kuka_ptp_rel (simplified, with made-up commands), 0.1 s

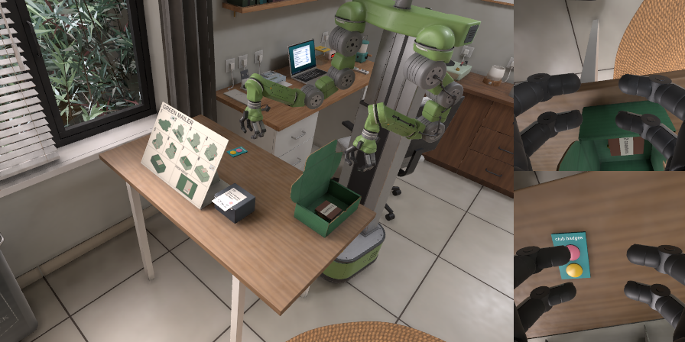R joints 13 -7 54 66 121 148 17, 499 -290 109, 2 1 -100, 0 100 1, 44, tips 19 -30 131, 18 30 130, -18 30 131, -18 -29 130. L joints -19 -56 44 128 125 138 55, 258 150 108, 14 0 -99, 0 100 0, 30, tips 19 23 131, 18 -23 131, -18 -23 131, -18 23 131. Torso joints 718. Base. Camera 1346 819 953, -50 -62 -60, -81 59 7

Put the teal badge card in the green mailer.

R: PTP_REL {A1 1.36, A2 3.74, A3 -2.39, A4 -2.78, A5 0.82, A6 -1.51, A7 -0.29}
R: GRIP(44.3)
L: GRIP(29.9)
